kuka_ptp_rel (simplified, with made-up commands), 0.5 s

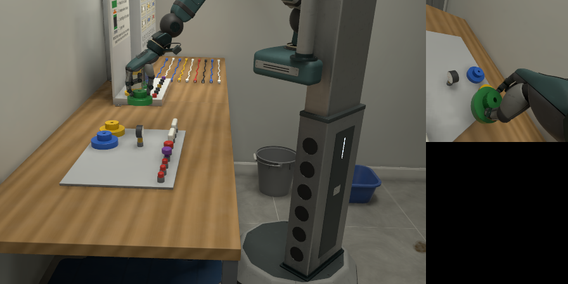R joints -67 40 100 2 0, 289 573 147, 0 0 -100, 40 92 0, 23, tips 15 20 124, 15 72 125, 7 44 65. Torso joints 727. Base. Camera -828 1379 518, 65 -67 -37, -71 -70 3

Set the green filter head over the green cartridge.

PTP_REL {A1 12.94, A2 -5.16, A3 3.89, A4 1.33, A5 -0.09}
GRIP(8.1)
SET_thumb({thumb_x -0.9, thumb_y -0.9, thumb_z 0.1})
SET_middle({middle_x 0.0, middle_y 1.0, middle_z -1.5})
